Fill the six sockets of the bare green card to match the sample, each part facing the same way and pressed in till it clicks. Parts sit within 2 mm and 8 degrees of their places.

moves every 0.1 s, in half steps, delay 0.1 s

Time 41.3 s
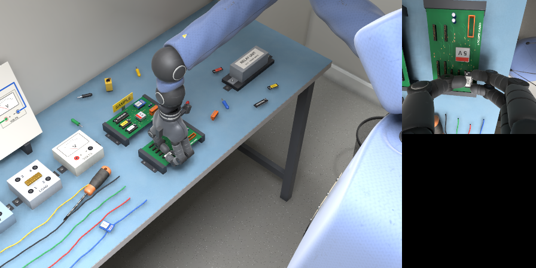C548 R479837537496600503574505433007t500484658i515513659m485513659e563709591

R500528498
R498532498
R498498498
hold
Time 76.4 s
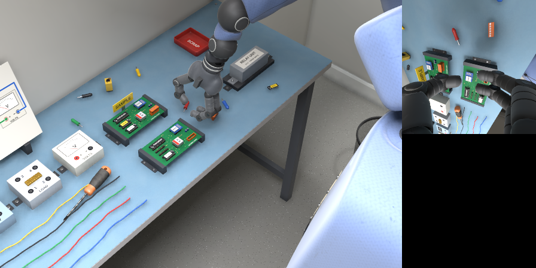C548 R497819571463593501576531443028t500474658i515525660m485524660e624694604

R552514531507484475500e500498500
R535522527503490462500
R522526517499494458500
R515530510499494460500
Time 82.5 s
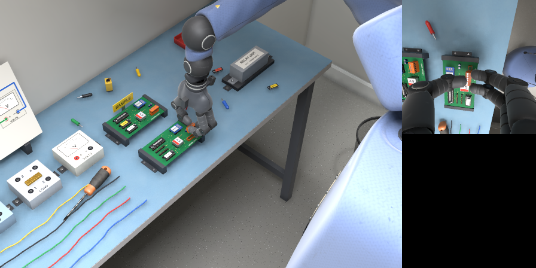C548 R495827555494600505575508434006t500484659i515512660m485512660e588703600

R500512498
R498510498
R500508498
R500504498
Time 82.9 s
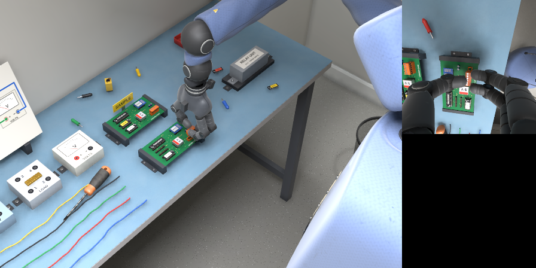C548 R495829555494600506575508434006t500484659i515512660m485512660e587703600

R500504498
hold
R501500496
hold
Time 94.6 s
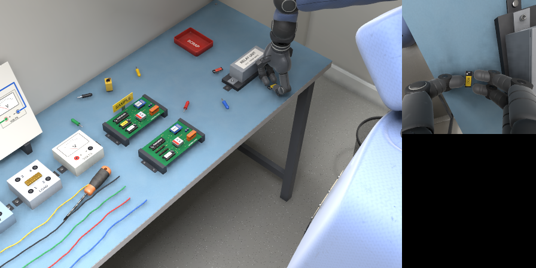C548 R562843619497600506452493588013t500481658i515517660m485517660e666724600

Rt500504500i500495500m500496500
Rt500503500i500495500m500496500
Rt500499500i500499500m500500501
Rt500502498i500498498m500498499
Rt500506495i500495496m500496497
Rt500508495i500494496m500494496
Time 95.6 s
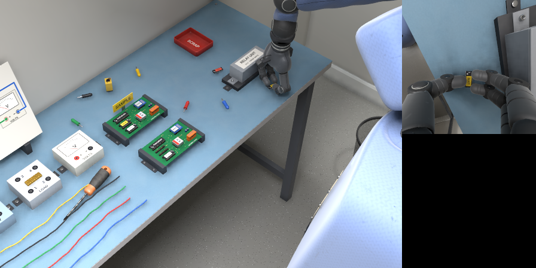C548 R562843620497600506452493588008t500484659i515514660m485514660e666723600

R501470496
R501472496
hold
hold
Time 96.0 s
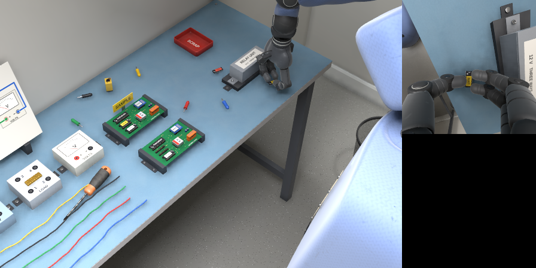C548 R562838619497600506452493588007t500484659i515514660m485514660e667722600

hold
R499478496502498502500
R495460491503494506500
R488446484510486515500
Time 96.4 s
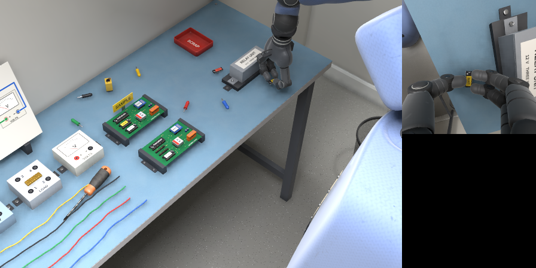C548 R561836619496600507451492587007t500484659i515514660m485514660e667722600

R483444478515476524500
R480450471518470529500
R476460469520466529500
R472468468520464529500
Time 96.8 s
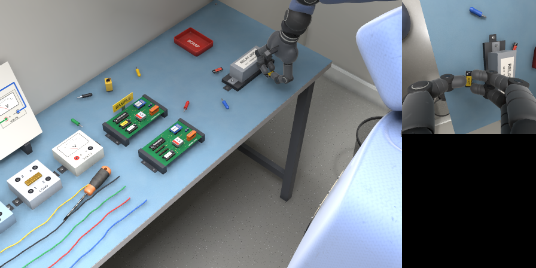C548 R557825615477596516440473575007t500484659i515514660m485514660e680721595

R470472468521464527500
R470474468523464525500
R468476466525464523500
R468480464525462523500
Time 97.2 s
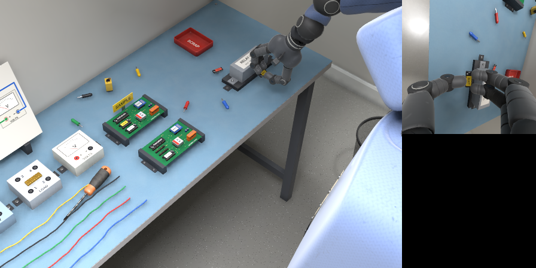C548 R550820609455586522429450551007t500484659i515514660m485514660e694722589

R466482463525462521500
R464482463526462517500
R461484461526460514500
R459486460529460512500
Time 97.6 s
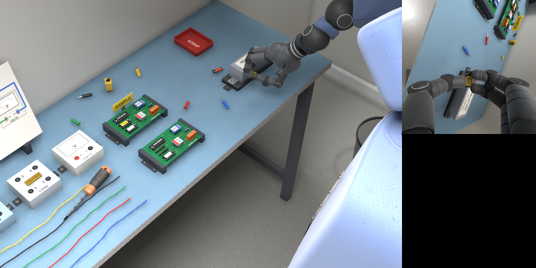C548 R542816601438575523427434519007t500484659i515514660m485514660e701724584

R459488460529460508500
R457488458530460504500
R455488458528460500500e476500515
R453490458529460496500e467496522
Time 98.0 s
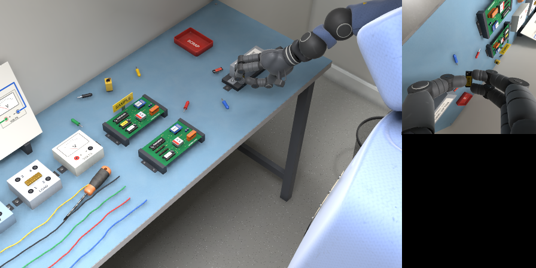C548 R532813593429568518430431482007t500484659i515514660m485514660e700725585

R453488458529460494500i500493496m500494497
R455492456529460496500
R455492458529462496500
R455494458529462496500
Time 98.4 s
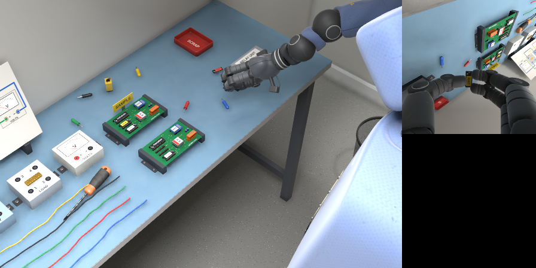C548 R522812584427567512438441448007t500484659i515514660m485514660e691725590

R455494458531462496500
R455496458531462496500
R455496458531462498500e451494520
R455496458531462498500e451494520
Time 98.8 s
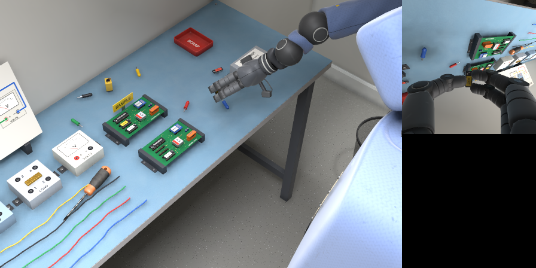C548 R512811576426568506455458421007t500484659i515514660m485514660e680726595

R455498458531462498500
R455502458529462498500
R455502460529462496500
R457500460529462492500
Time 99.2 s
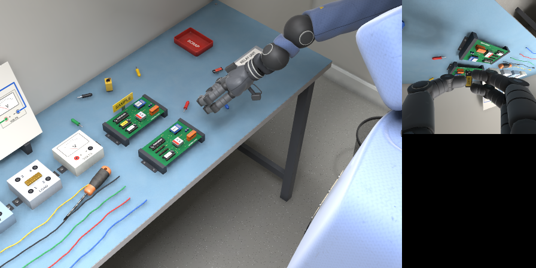C548 R503812567427568500480479404007t500484659i515514660m485514660e668725600

R455500460530464488500e417484521
R457504462529464482500e402474524
R459504462527464479500e394468521
R460504465525466477500e387464514
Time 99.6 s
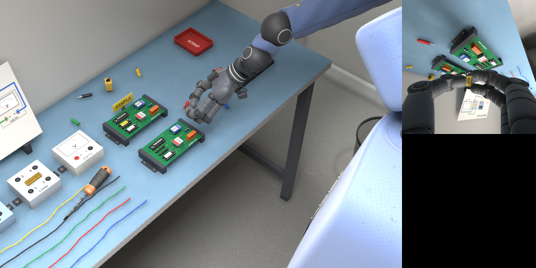C548 R493813559435576496507501400007t500484659i515514660m485514660e649722604

R460506465524466473500e374458508
R462506467522466471500
R462508467520466468500
R464510469518468468500t500509494m500495498
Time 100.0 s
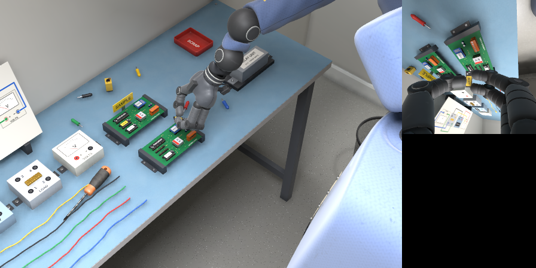C548 R485816552452587494534513407007t500484659i515514660m485514660e623713606

R464512469517468466500
R466516469515468464500
R468518470513470463500e350458456
R469524472513472463500e351472448
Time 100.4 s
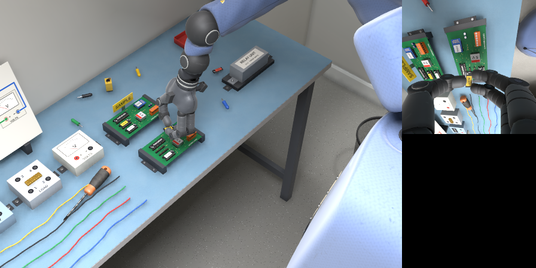C548 R478820546476597496559511420007t500484659i515514660m485514660e592704602

R471530474511472465500e364484446
R481536479508480473500
R487534490504490484500
R497526496503496492500
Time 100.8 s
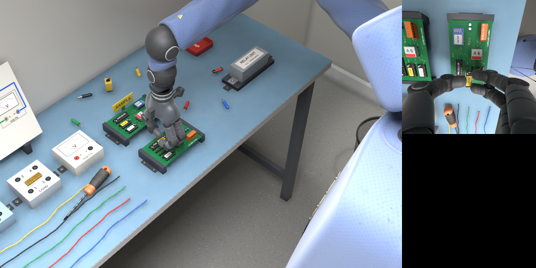C548 R474827542498600499573501432007t500484659i515514660m485514660e565700591

R502520498
R501514496
R499512496
R499508496
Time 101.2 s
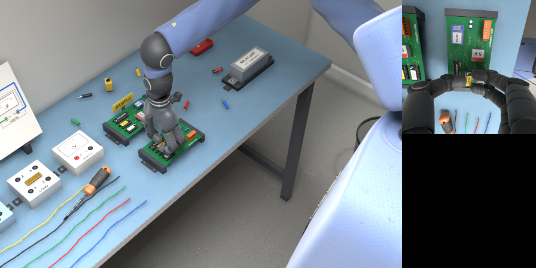C548 R474832542500600500574500433007t500484659i515514660m485514660e560703589

R500506498
R500506498
R500504498
R500502498
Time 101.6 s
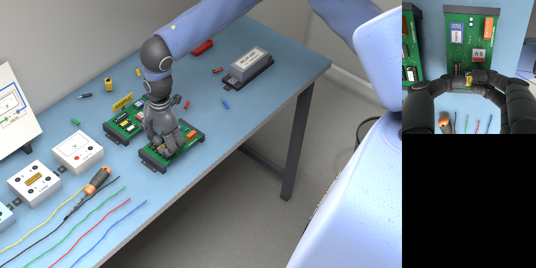C548 R473834542500600500574500433007t500484659i515514660m485514660e560704589

hold
R501498496
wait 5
R500498498
R500500498
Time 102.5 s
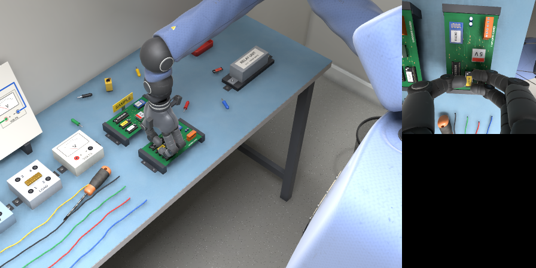C548 R474834542500600500574500433007t500484659i515514660m485514660e560705589

R500502498500498500500
R501504496
R501504496
R500504498
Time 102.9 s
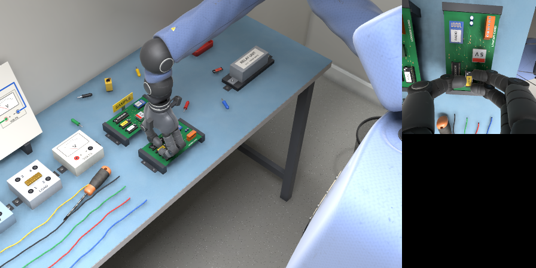C548 R473836542500600500575500434007t500484659i515514660m485514660e560705589

R500504498
R500498498
hold
hold
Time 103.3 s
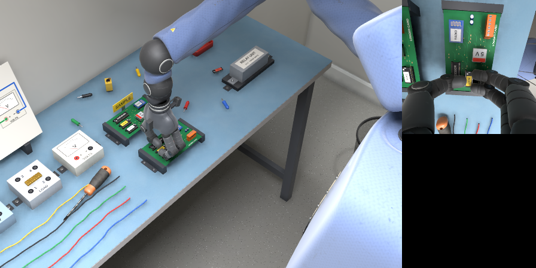C548 R473836542500600500575500434007t500484659i515514660m485514661e559706589

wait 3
Ri500492496m500495498
Rt500504497i500496498m500498499
Rt500499500i500501500m500501500
Rt500498500i500502500m500502500
Rt500497500i500503500m500503500
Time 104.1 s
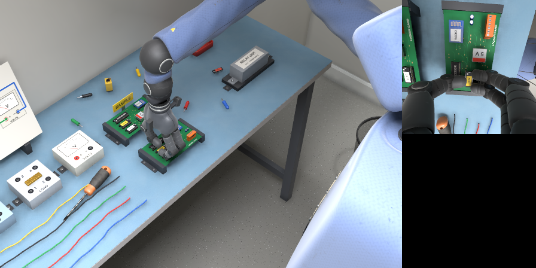C548 R473836542500600500575500434008t500484659i515514660m485514661e559706589

Rt500496500i500504500m500505500
R501496496
Rm500502500
Ri500501500
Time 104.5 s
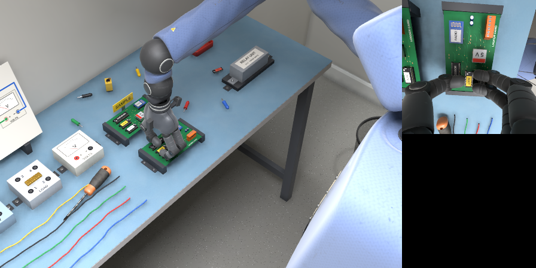C548 R473836542500600500575500434015t500480659i515518660m485518661e560705589

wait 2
R501494496
R501492496
R499492496
R499494496
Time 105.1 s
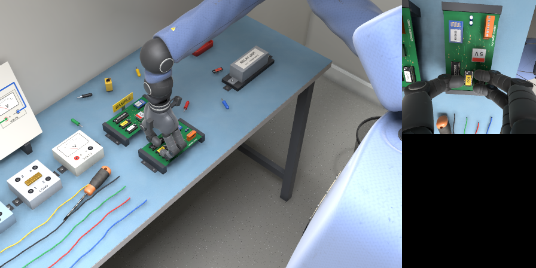C548 R474835541500600500575500434017t500480658i515518660m485519661e560705589

hold
hold
Rt500505500i500495500m500494499
hold
Rt500505500i500495500
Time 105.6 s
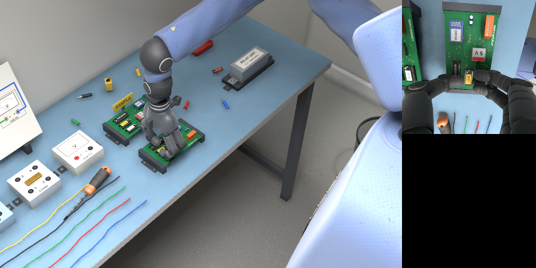C548 R473835541500600500575500434012t500482658i515517660m485516660e559705589

Rt500504500i500495500m500495500
Rt500503500i500495500m500496500
Rt500503500i500495500m500495500
Rt500504500i500495500m500495500
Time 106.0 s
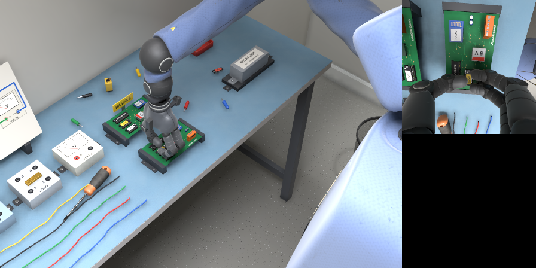C548 R473835541500600500575500434003t500486659i515511660m485511660e559705589

Rt500504500
Rt500501500i500499500m500501500
Rt500502499i500498499m500498499
Rt500504497i500495497m500496498
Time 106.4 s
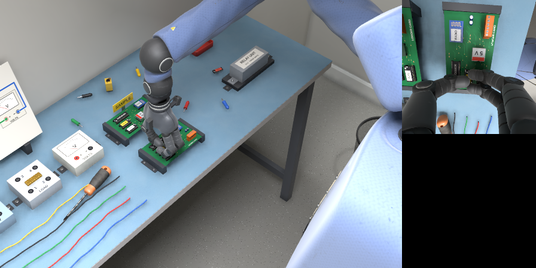C548 R473835541500600500575500434000t500490659i515507660m485508660e559705589

Rt500507495i500493496m500493497
Rt500507496m500494497
Rt500504498i500497498m500497498
R500502498t500500501i500501501m500500501
R500508498t500499501m500501501
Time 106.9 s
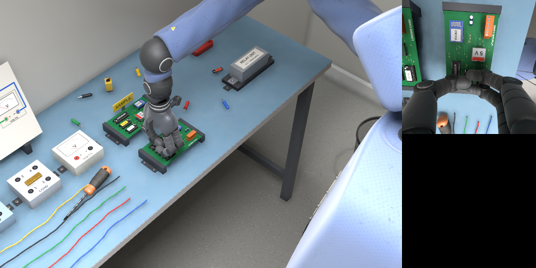C548 R473835541500600500575500434000t500493657i515504658m485504658e559705589

R500510498
R501508496
R501512496t500503498i500498499m500498499
R500518498t500506497i500495498m500495498
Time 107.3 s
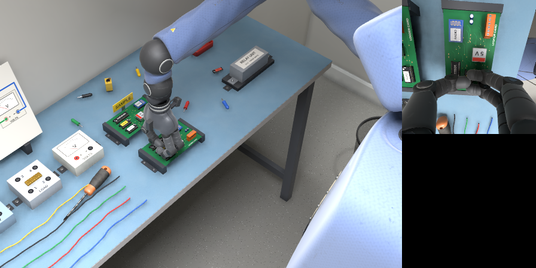C548 R473836541500600500575500434000t500492657i515505659m485505659e559706589

R500522498t500507497i500495498
R500524498
R500528498t500505498
R500532498
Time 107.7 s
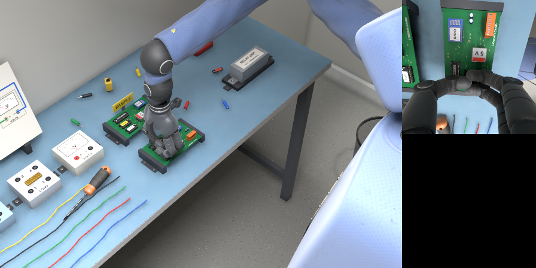C548 R473837541500600500575500434000t500494656i515504657m485504657e559707589

R500498498
hold
hold
hold
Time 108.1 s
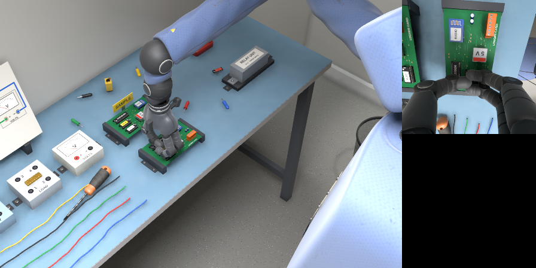C548 R473837541500600500575500434000t500493656i515504658m485504657e559707589

hold
Rt500504498i500497499m500497499
Rt500503498i500499499m500499499
R502498496t500493501i500509502m500509502
R502490496t500480503i500521502m500521502
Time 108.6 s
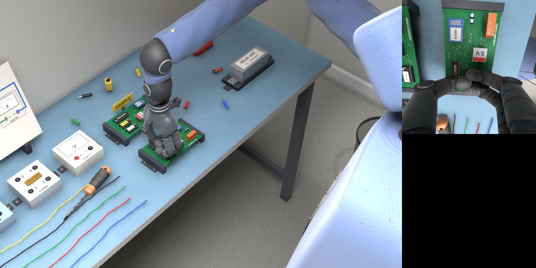C548 R473836541500600500575500434000t500493656i515504658m485504658e559707589

R502472498500500502500t500475504i500525502m500525502
R502452498501500504500t500478503i500522501m500523501
R504436502503500506500t500488501
R507422507503500510500e541456513
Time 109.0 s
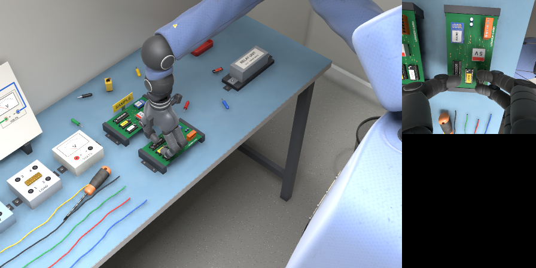C548 R473831542499600500575501433034t500470660i515526660m485527660e562704590

R514408518506500519500m500502500e570450523
R520402531507500523500t500500499i500501500e591456530
R528408546506500519500e597462529
R531420558502500514500e598468525
